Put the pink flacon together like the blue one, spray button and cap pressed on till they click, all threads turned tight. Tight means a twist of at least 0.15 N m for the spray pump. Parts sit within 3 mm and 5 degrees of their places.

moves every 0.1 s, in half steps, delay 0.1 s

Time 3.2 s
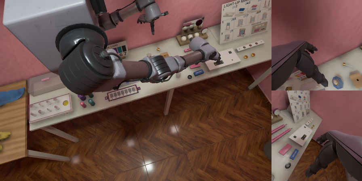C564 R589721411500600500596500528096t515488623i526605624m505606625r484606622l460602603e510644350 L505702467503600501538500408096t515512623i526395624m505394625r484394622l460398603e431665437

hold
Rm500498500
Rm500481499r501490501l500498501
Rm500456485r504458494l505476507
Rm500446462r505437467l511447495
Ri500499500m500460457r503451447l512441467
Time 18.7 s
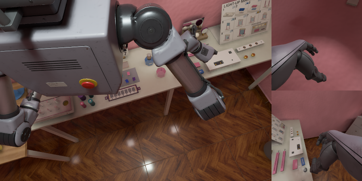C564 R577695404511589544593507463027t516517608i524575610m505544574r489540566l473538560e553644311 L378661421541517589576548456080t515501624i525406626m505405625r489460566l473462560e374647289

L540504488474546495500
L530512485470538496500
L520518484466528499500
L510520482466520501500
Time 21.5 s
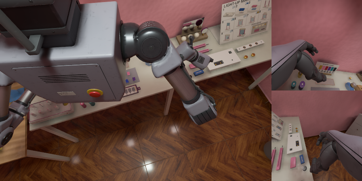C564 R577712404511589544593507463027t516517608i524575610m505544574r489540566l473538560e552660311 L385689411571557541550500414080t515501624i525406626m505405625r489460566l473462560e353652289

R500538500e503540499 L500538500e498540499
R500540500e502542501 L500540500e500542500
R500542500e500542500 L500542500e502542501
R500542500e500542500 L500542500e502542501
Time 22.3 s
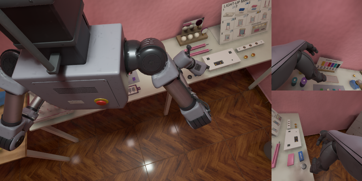C564 R577730404511589544593507463027t516517608i524575610m505544574r489540566l473538560e552678311 L385707411571557541550500414080t515501624i525406626m505405625r489460566l473462560e353669289

R500540500e502540501 L500540500e500542500
R500542500e500542500 L500542500e500542500
R500540500e500542500 L500540500e500542500
R500540500e502542501 L500540500e500542500
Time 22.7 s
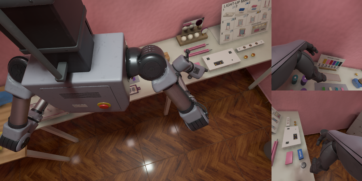C564 R577739404511589544593507463027t516517608i524575610m505544574r489540566l473538560e552687311 L385716411571557541550500414080t515501624i525406626m505405625r489460566l473462560e353678289

R500542500e500542500 L500542500e500542500
R500542500e500542500 L500542500e500542500
R500540500e500540500 L500540500e500542500
R500542500e500542500 L500542500e502542501
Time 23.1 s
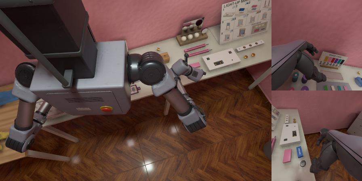C564 R577748404511589544593507463027t516517608i524575610m505544574r489540566l473538560e552698311 L385725411571557541550500414080t515501624i525406626m505405625r489460566l473462560e353689289

R500540500e500540500 L500540500e500540500
R500538500e500540500 L500538500e500538500
R500538500e502538501 L500538500e500538500
R500540500e500540500 L500540500e500540500
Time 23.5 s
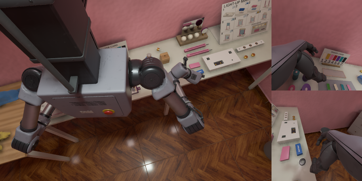C564 R577756404511589544593507463027t516517608i524575610m505544574r489540566l473538560e552704311 L385733411571557541550500414080t515501624i525406626m505405625r489460566l473462560e353696289

R500542500e500542500 L500542500e500542500
R500542500e500542500 L500540500e500542500
R500540500e500540500 L500540500e500540500
R500540500e500540500 L500540500e500540500
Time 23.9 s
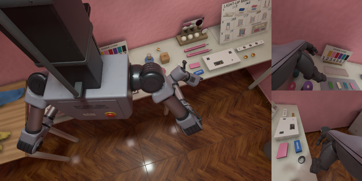C564 R577766404511589544593507463027t516517608i524575610m505544574r489540566l473538560e552715311 L385743411571557541550500414080t515501624i525406626m505405625r489460566l473462560e353706289

R500536500e504538499 L500536500e496538499
R500528500e511534499 L500528500e489534501
R500520500e511526499 L500522500e491526501
R500512500e504514499 L500512500e496514501
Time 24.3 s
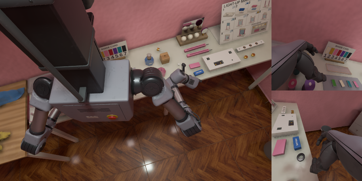C564 R577772404511589544593507463027t516517608i524575610m505544574r489540566l473538560e553721311 L385749411571557541550500414080t515501624i525406626m505405625r489460566l473462560e352712289

hold
hold
R501506509
R502514520
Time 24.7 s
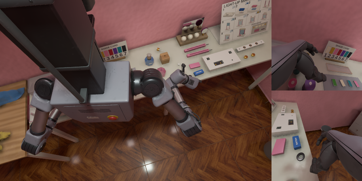C564 R577773404511589544593507463027t516517608i524575610m505544574r489540566l473538560e553723311 L385749411571557541550500414080t515501624i525406626m505405625r489460566l473462560e352714290

R501522534
R502528545
R502532549
R503532547
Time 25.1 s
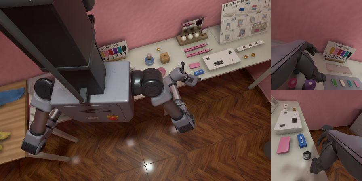C564 R578778413511589544593507463027t516517608i524575610m505544574r489540566l473538560e545731320 L385750411571557541551500414080t515501624i525406626m505405625r489460566l473462560e352714289

R501532534
R500530519t500503500i500498500
R501524504t500506500i500495500
R502516501
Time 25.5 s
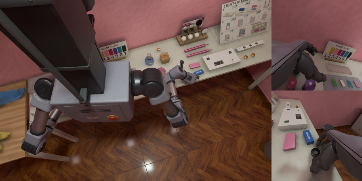C564 R578785418511589544593507463023t516520608i523573610m505544574r489540566l473538560e540736325 L385750411571557541550500414080t515501624i525406626m505405625r489460566l473462560e352714289

Ri500495500
Rt500502500i500495500
Ri500495500
Rt500502500i500495500
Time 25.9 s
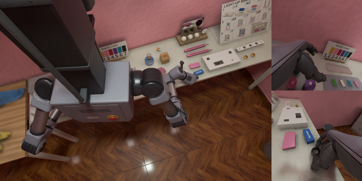C564 R578785418511589544593507463016t516524608i523567610m505544574r489540566l473538560e540736325 L385750411571557541550500414080t515501624i525406626m505405625r489460566l473462560e352714290

Rt500499499i500499499
Rt500502499i500497498m500500498r500501498l500500498
R500502500t501506498i500495497m500500497r500500497
Ri500494498m500500497r500500497l500500497
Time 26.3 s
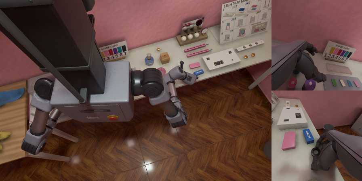C564 R578785418511589544593507463015t516524608i523566609m505544573r489540564l473538558e540736325 L385750411571557541550500414080t515501624i525406626m505405625r489460566l473462560e352714290

R500500500t500507498i499493498m500500497r500500497
R500496500m500500497r500500497l500500498
R498488499500498500500t501507498m500500497r500500497l500500498
R496468501500496500500i500492497m500500497r500500497l500500498
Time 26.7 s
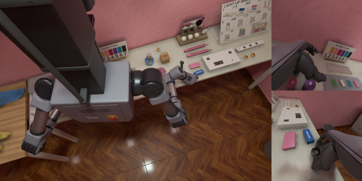C564 R578784418511589544593507464014t515525608i523566610m505544569r489540560l473538555e540735325 L385750411571557541550500414080t515501624i525406626m505405625r489460566l473462560e352714290

R489448502500494500500t502507498m500500497r500501497l500500498
R479424506500488500500
R468408506500480500500m500500497r500501498l500501498
R459400507500474500500
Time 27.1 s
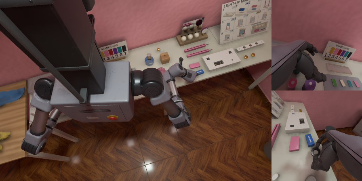C564 R573769419507589545596507472015t515525609i523565610m505544565r488541557l473538553e546732323 L385750411571557541550500414080t515501624i525406626m505405625r489460566l473462560e352714290

R452402511500472500500
R445404513500468500500m500501498r500502499l500501499
R439414513500464500500
R437430512500462500500
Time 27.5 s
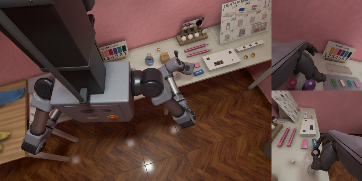C564 R562749421497589545600506495015t515525609i523565610m505545563r488543556l472539552e550730323 L385750411571557541550500414080t515501624i525406626m505405625r489460566l473462560e352714290

R434446513500460500500
R433468515500460500500
R433488515501460503500
R433510515501462503500
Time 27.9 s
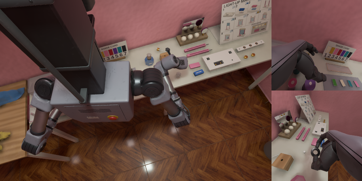C564 R547741424484589542597507524015t515525609i523565610m505545562r488543556l472540552e540736325 L385750411571557541551500414080t515501624i525406626m505405625r489460566l473462560e352714289

R433530515500460500500
R431552516500460500500
R433568515500462500500
R444576510500466500500
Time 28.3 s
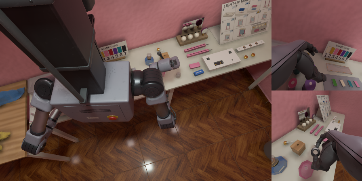C564 R534749427473589536588507547015t515525609i523565610m505545562r488543556l472540552e525741324 L385750411571557541551500414080t515501624i525406626m505405625r489460566l473462560e352714289

R457574508502474501500
R473558505502482501500
R485534501
R494516500500496500500
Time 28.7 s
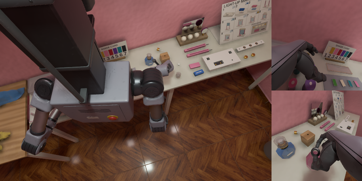C564 R525763428468589532578506562015t515525609i523565610m505545562r488543556l472540552e512742319 L385750411571557541550500414080t515501624i525406626m505405625r489460566l473462560e352714290

hold
R502500501
hold
hold
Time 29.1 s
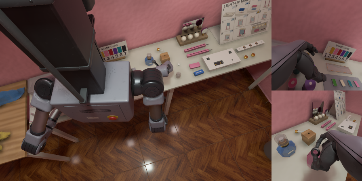C564 R525763428467589531578506563015t515525609i523565610m505545562r488543556l472540552e512742319 L385750411571557541550500414080t515501624i525406626m505405625r489460566l473462560e352714290

R500502500496500501500
R503502499492500499500
R503504499488500498500
R503506499485500499500
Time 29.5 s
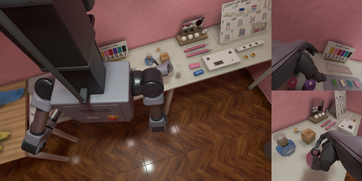C564 R526764428468590528578508562015t515525609i523565610m505545562r488543556l472540552e512742320 L385750411571557541550500414080t515501624i525406626m505405625r489460566l473462560e352714290

R501510498488500498500
R503512499
R501518498
R501524498497500501500
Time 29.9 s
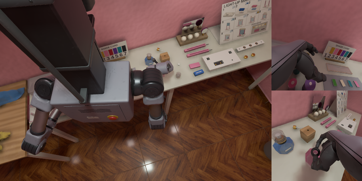C564 R526766428469592522578512562015t516525608i523565610m505545562r488543556l472540552e512743323 L385750411571557541550500414080t515501624i525406626m505405625r489460566l473462560e352714290

R498524499
R499514502
R499508502
R500502500
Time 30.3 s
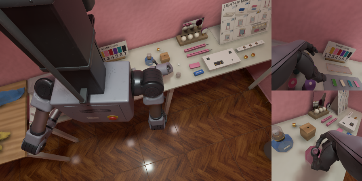C564 R526770428468592521578513561015t515525609i523565610m505545562r488543556l472540552e511743323 L385750411571557541550500414080t515501624i525406626m505405625r489460566l473462560e352714290

hold
hold
R500500500500504500500t501506498i499495498
R500500500500508500500t501502499i500498499
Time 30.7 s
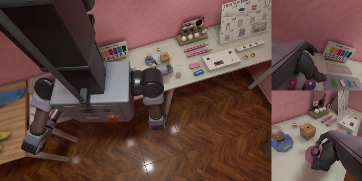C564 R526770428468592521578513561015t515525609i523565610m505545562r488543556l472540552e511743323 L385750411571557541550500414080t515501624i525406626m505405625r489460566l473462560e352714290

Rt500499500i500501500
hold
Rt500498500i500501500
Rt500498500i500501500
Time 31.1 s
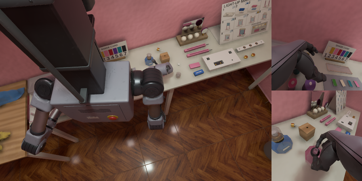C564 R526770428469592522580513559017t515524609i523566610m505545562r488543556l472540552e510743323 L385750411571557541550500414080t515501624i525406626m505405625r489460566l473462560e352714290

R498492499t500497500i500503500
R498482499t500494501i501507500m500499503r500499503l500499502
R500464500t500496500m500499506r500497506l500499504
R500452500t500499500m500500507r500497507l500499505
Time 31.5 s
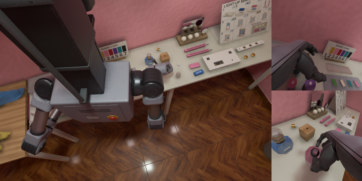C564 R526767427469592522580513559024t515519609i523572610m505544564r488542557l473539553e510743324 L385750411571557541550500414080t515501624i525406626m505405625r489460566l473462560e352714290

R502456501m500500506r500499506l500499505
R500466500m500500506r500500504
R500482500r500500503l500499502
Rl500500501
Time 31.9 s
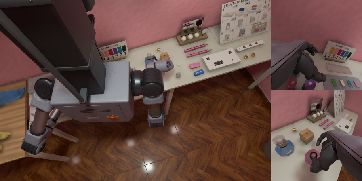C564 R526759427469592522580513559025t515519609i523574610m505544573r489540565l473538559e510744327 L385750411571557541550500414080t515501624i525406626m505405625r489460566l473462560e352714290

Rl500500501
hold
R500500500
Rt500498503i500503505
Rt500491511i501513513
Rt500479515i502524515
Rt500475510i502522508
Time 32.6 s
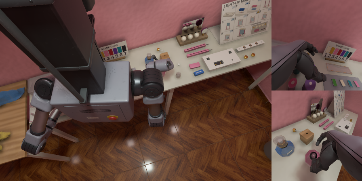C564 R526758428469592522580513559031t515516614i524580617m505544574r489540566l473538559e511744327 L385750411571557541550500414080t515501624i525406626m505405625r489460566l473462560e352714290

Rt500479503i501515501
hold
hold
hold
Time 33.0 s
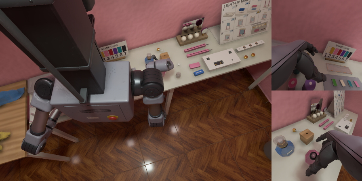C564 R526758428469592522580513559070t515489623i526604625m505544574r489540566l473538559e511744327 L385750411571557541550500414080t515501624i525406626m505405625r489460566l473462560e352714290

hold
R499498508499500497500t500505501i500495501
R499496516498498495500t500509501i499492501
R498494531496496492500t500511501i499490501
R498492542493494489500t500511500i499490500
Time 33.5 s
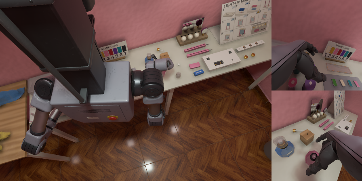C564 R526758429470593521580512559063t515493624i525599626m505544574r489540566l473538559e509744330 L385750411571557541550500414080t515501624i525406626m505405625r489460566l473462560e352714289

R498492550492492487500t500511500i499490500
R499494552492490487500t500511500i499490500
R499496552494492487500t500511500i499490500
R499498552494492487500t500511500i499489500
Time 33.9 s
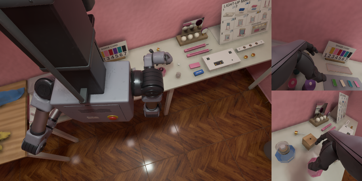C564 R526757439477596515577508563043t515507624i524586626m505544574r489540566l473538559e504745344 L385750411571557542551500414080t515501624i525406626m505405625r489460566l473462560e352714289

R497498552493492485500t500511500i499489500
R497500552493492485500t500508500i500495500
R497504552492492487500t500505500i500495500
R500506551494490487500t500501500i500496500
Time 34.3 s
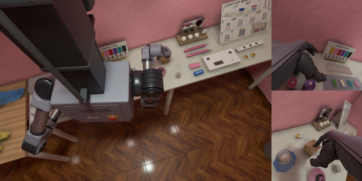C564 R526757450487599508574504567023t515520624i523574626m505544574r489540566l473538559e500744357 L385750411571557542551500414080t515501624i525406626m505405625r489460566l473462560e352714289

R497508552494490487500t500499500i500497500
R497510552492492487500t500505499i499493498m500500499r500500499l500500499
R497514552493492485500t500501500i500499500m500500501r500500501l500500501
R499516552494492485500t500501500i500501500m500500501r500500501l500500501
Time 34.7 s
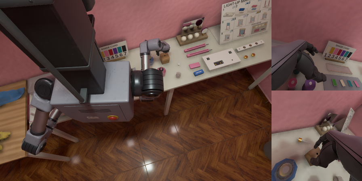C564 R525759462497600501569501572017t515523624i522567625m505544573r489540566l473538559e497740370 L385750411571557541551500414080t515501624i525406626m505405625r489460566l473462560e352714289

R498518550494492487500
R498518550494492487500
R497522552494492487500r500500499l500500499
R497524552494492487500
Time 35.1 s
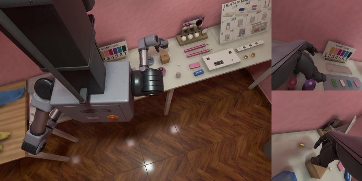C564 R526762471506600496565499576018t515523624i522570625m505544575r489540567l473538560e496737377 L385750411571557541551500414080t515501624i525406626m505405625r489460566l473462560e352714289

R498528548494492487500
R498528544494492487500
R499522534495494490500
R499514523498496493500
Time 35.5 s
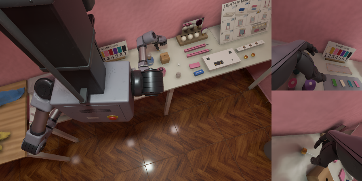C564 R525768481516598492560497580018t515523624i523570625m505544575r489540566l473538559e495733386 L385750411571557541550500414080t515501624i525406626m505405625r489460566l473462560e352714289

R501506511
hold
R500500500
hold
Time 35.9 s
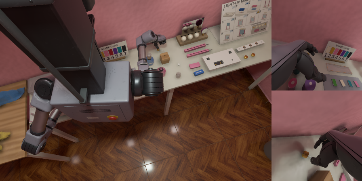C564 R525769484519598491559496581018t515523624i523570625m505544575r489540566l473538559e495731388 L385750411571557541550500414080t515501624i525406626m505405625r489460566l473462560e352714290

R500502500
R497508501
R495518502
R490530503
R488538504
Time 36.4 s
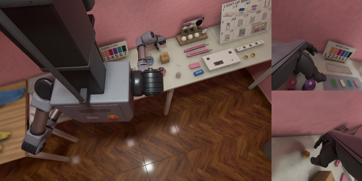C564 R525772485519598491559496581018t515523624i523570625m505544575r489540566l473538559e495731389 L385750411571557541550500414080t515501624i525406626m505405625r489460566l473462560e352714290

R491538501
R496530501t500501500i500499500
R500520500t500504500i500496500
R500512500
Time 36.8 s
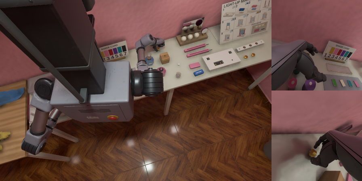C564 R523779485519598491559496581018t515524624i522569625m505544575r489540566l473538559e494731389 L385750411571557541550500414080t515501624i525406626m505405625r489460566l473462560e352714290

R500506500t500504500i500496500
Rt500504500i500496500
Rt500504500i500496500
Rt500501500i500498500
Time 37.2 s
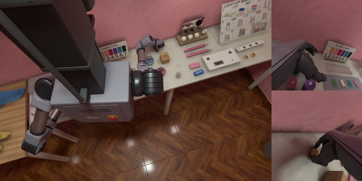C564 R523780485519598491559496581011t515528624i522565626m505544575r489540566l473538559e494731389 L385750411571557541550500414080t515501624i525406626m505405625r489460566l473462560e352714290

Rt501506498i500494498m500500498r500500499l500500499
R500502500t501511497i499489496m500500497r500500497l500500497
Rt501512497i499488496m500500497
Rt501513497i499488496m500500497r500500497l500500498
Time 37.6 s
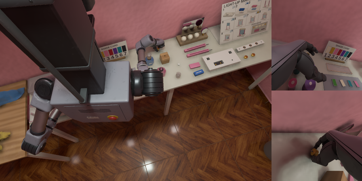C564 R523781485519598491559496581009t514529624i522563625m505544572r489540564l473538557e494731389 L385750411571557541550500414080t515501624i525406626m505405625r489460566l473462560e352714290

Rt502512497m500500497r500500497l500500498
R500494500t503512497m500500497l500500498
R500488500m500500497r500500497l500500498
R499472496501498504500
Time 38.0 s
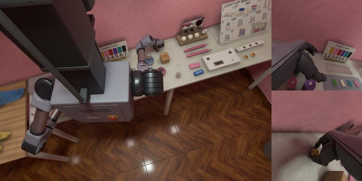C564 R523780485519598491559496581009t514530624i522563625m505544569r489540561l473538555e494731389 L385750411571557541550500414080t515501624i525406626m505405625r489460566l473462560e352714290

R502454488501496511500m500500497r500501497l500501498
R507436475500494519500
R508424465501490528500m500500497r500501498l500501498
R508424458502488532500
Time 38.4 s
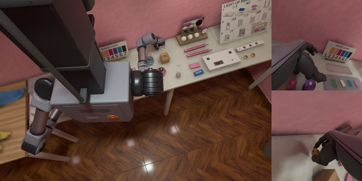C564 R523769482509599492556501583008t514530624i522562625m505544565r488541557l473539553e497734384 L385750411571557541550500414080t515501624i525406626m505405625r489460566l473462560e352714290

R509428456503488535500
R507434456502488537500t503511497m500501499r500502499l500501499
R507440456502486537500
R509446455502486537500
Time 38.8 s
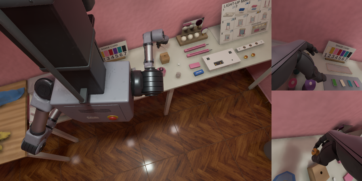C564 R524754473485599495547512588008t515530624i522562625m505545563r488543556l472539551e510737379 L385750411571557541550500414080t515501624i525406626m505405625r489460566l473462560e352714290

R509450455502486537500
R509458456500486536500
R509464455502486537500
R509472456502488537500
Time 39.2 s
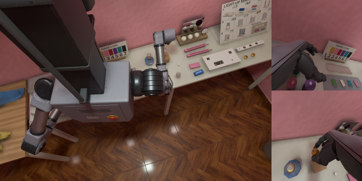C564 R525744463461592494533520592008t515530624i522562625m505545563r488543555l472540551e533735371 L385750411571557541550500414080t515501624i525406626m505405625r489460566l473462560e351714290

R507476454502488539500
R507482456502486539500
R507488454502486539500
R507494454502488539500
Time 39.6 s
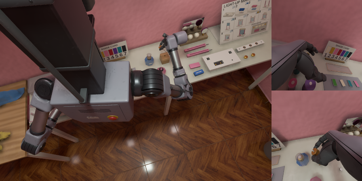C564 R525739454440579490517525595008t515530624i522562625m505545563r488543555l472540551e561723355 L385750411571557541550500414080t515501624i525406626m505405625r489460566l473462560e351714290

R507498456502488539500
R508502458502488539500
R510508459502490539500
R510514459502490537500
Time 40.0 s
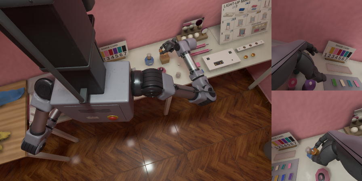C564 R525739444422561484501526596008t515530624i522562625m505545563r488543555l472540551e578704345 L385750411571557541550500414080t515501624i525406626m505405625r489460566l473462560e351714290

R510518459502490537500
R507524460502488537500
R507526460503488535500
R505530461504490533500
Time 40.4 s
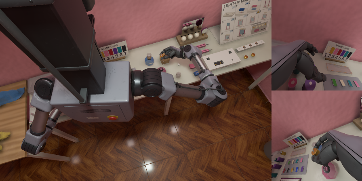C564 R526741436411541479488524596008t515530624i522562625m505545563r488543555l472540551e581699342 L385750411571557541550500414080t515501624i525406626m505405625r489460566l473462560e352714290

R505530468503490528500
R501526479502492520500
R499516489501496511500
R501508496
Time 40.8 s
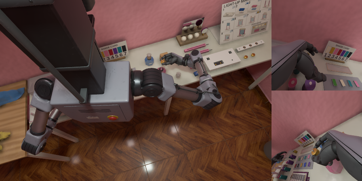C564 R526747429406523473477518596008t515530624i522562625m505545563r488543555l472540551e577706341 L385750411571557541550500414080t515501624i525406626m505405625r489460566l473462560e352714290

hold
hold
hold
R497502501499500496500
